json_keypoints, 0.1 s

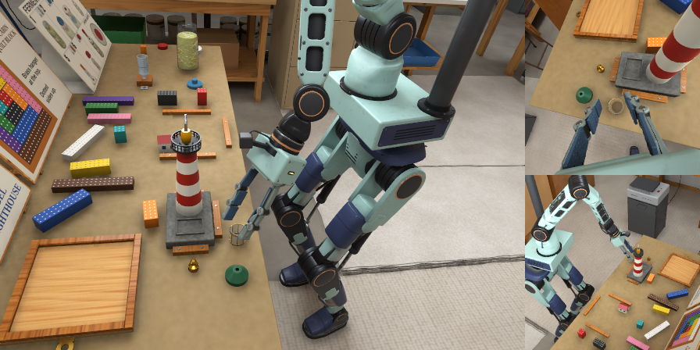R 450 240 64, 48 13 -87, 25 -97 0, 52. Camera 643 755 644, -32 -70 -64, -94 34 9
{"arm": {"points": [392.0, 225.3, 168.0, 440.9, 275.1, 64.0, 459.1, 205.6, 64.1]}}

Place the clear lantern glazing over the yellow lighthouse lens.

{"arm": {"points": [392.4, 224.8, 164.5, 441.1, 274.7, 60.5, 459.4, 205.2, 60.5]}}
